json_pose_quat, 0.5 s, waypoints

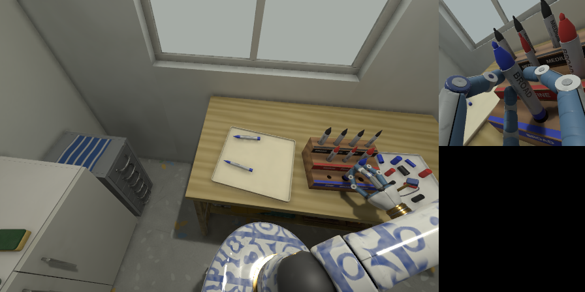R 445 -278 139, 85 53 3, 29 -40 -87, 23, tips 0 -18 146, 22 12 147, -14 6 145. Base. Camera 14 161 751, 61 8 -79, 13 -99 0
{"arm": {"position": [0.445, -0.278, 0.139], "rotation": [0.519, -0.674, 0.171, -0.497], "gripper": 0.023, "thumb": [0.000, -0.018, 0.146], "index": [0.022, 0.012, 0.147], "middle": [-0.014, 0.006, 0.145]}, "base": [0.000, 0.000, 0.000]}

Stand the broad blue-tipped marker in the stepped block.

{"arm": {"position": [0.445, -0.277, 0.125], "rotation": [0.520, -0.673, 0.171, -0.497], "gripper": 0.008, "thumb": [0.000, -0.016, 0.145], "index": [0.014, 0.008, 0.144], "middle": [-0.009, 0.005, 0.143]}}
